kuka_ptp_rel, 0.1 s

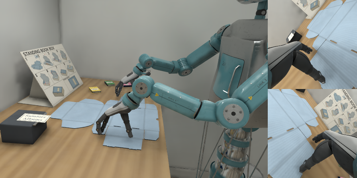R joints 38 28 -33 87 24 -73 23, 564 -239 36, -7 -6 -100, 99 8 -7, 96, tips 15 -12 123, 21 106 124, 4 106 125. L joints 42 14 -24 74 21 -71 3, 603 196 37, -5 7 -100, -96 26 7, 96, tips 15 12 123, 21 -106 124, 4 -106 125. Torso joints 365. Base. Camera 574 856 439, -4 -95 -32, -100 1 8

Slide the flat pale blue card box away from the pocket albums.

R: PTP_REL {A1 -0.33, A2 0.03, A3 -0.02, A4 -0.11, A5 -0.13, A6 0.41, A7 0.01}
L: PTP_REL {A1 -0.22, A2 -0.02, A3 -0.03, A4 -0.06, A5 -0.09, A6 0.27, A7 0.02}
